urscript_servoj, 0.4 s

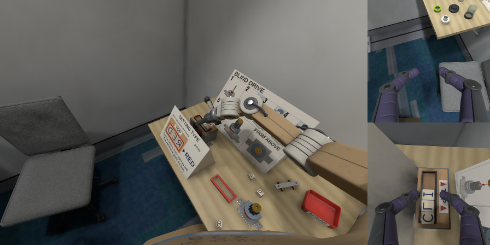R joints 38 24 -32 69 -44 -45 148, 566 -246 106, 54 15 -83, 26 -96 -1, 40, tips 0 -28 146, 0 29 146. L joints 32 43 1 65 26 -90 132, 389 744 246, -1 61 -79, 100 1 -1, 37, tips 0 27 146, 0 -27 146. Torso joints 629. Base. Head -15 49. Camera 92 -18 695, 63 -17 -76, -26 -97 0
servoj([0.6547, 0.4163, -0.5667, 1.2079, -0.7700, -0.7789, 2.5775]) # right
rq_move(174) # right
set_thumb([0.000, -0.028, 0.146]) # right
set_index([0.000, 0.029, 0.146]) # right
servoj([0.5599, 0.7569, 0.0191, 1.1402, 0.4458, -1.5787, 2.3088]) # left
rq_move(180) # left
set_thumb([0.000, 0.027, 0.146]) # left
set_index([0.000, -0.027, 0.146]) # left
set_torso([0.629])
set_base([0.000, 0.000, 0.0000])
set_head([-0.2613, 0.8562])

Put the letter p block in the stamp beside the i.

servoj([0.6620, 0.4187, -0.5370, 1.2460, -0.8306, -0.8145, 2.6148]) # right
rq_move(178) # right
set_thumb([0.000, -0.028, 0.145]) # right
set_index([0.000, 0.027, 0.147]) # right
rq_move(181) # left
set_thumb([0.000, 0.026, 0.146]) # left
set_index([0.000, -0.026, 0.146]) # left
set_base([0.000, 0.000, -0.0002])
